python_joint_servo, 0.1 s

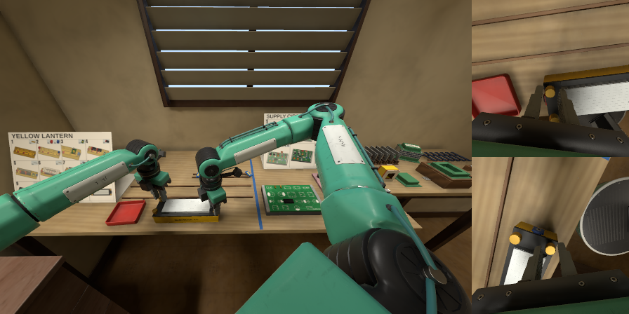R joints 106 51 -112 125 93 -77 167, 464 -217 70, 0 -1 -100, -100 9 0, 25. L joints 89 4 -90 71 -91 89 -167, 639 -75 71, 0 0 -100, -81 -59 0, 25. Torso joints 508. Base. Camera 126 -55 548, 66 -50 -56, -61 -80 0
right.servo_j([1.851, 0.893, -1.953, 2.181, 1.618, -1.344, 2.913])
right.gripper.move(0.025)
left.servo_j([1.545, 0.073, -1.576, 1.239, -1.596, 1.548, -2.917])
left.gripper.move(0.025)
torso.move(0.508)
base.move(0.000, 0.000, 0.000)

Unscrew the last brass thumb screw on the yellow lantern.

right.servo_j([1.851, 0.893, -1.953, 2.180, 1.619, -1.344, 2.911])
right.gripper.move(0.014)
left.servo_j([1.545, 0.071, -1.576, 1.236, -1.596, 1.549, -2.918])
left.gripper.move(0.014)
